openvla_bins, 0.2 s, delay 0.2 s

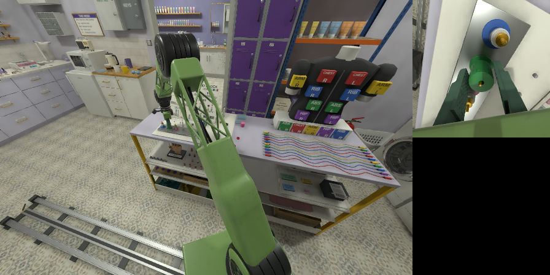R -282 -87 1041, 0 76 64, -37 -60 71, 38. Base. Head -16 40. Camera 1495, 0 -77 -64

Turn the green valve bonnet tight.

128 128 128 128 81 89 94 128 128 128 128 128
